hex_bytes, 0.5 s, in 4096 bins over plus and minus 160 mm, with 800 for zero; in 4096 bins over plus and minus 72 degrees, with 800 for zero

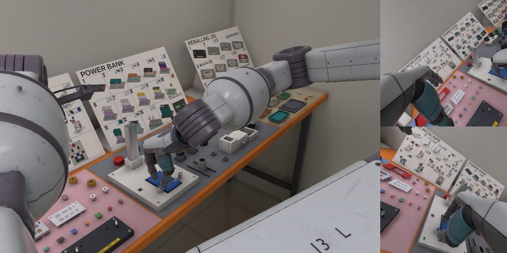R -93 538 719, -6 100 7, -64 -9 76, 10, tips 22 36 153, 23 78 155, 9 55 84. L -297 384 565, 0 100 0, 48 0 -88, 119, tips 22 14 152, 30 -130 154, 6 -130 154. Base. Camera 608, -1 47 88, 100 2 0

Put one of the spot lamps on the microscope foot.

376B016B081680D7D5D5E7F67A88007F485C7FD8017FE835800800800800800800000800800800800800800800800800800800800
